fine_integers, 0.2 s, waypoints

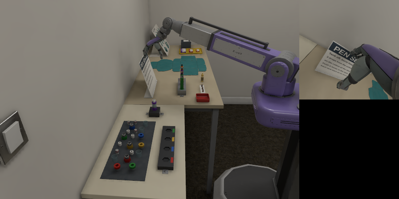R 743 -206 255, 0 0 -100, 100 0 0, 93, tips 15 -10 122, 21 103 119, 4 105 123, -13 105 119, -28 101 98. Base. Camera 332 1141 671, 28 -84 -46, -96 -29 -6
74317,-20604,25498,-22212,-22211,10,9310,1481,-970,12205,2128,10337,11907,393,10506,12291,-1256,10535,11947,-2835,10149,9843,0,0,0

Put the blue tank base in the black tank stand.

74317,-20604,25498,-22212,-22211,10,9310,1481,-970,12205,2128,10337,11907,393,10506,12291,-1256,10535,11947,-2835,10149,9843,0,0,0
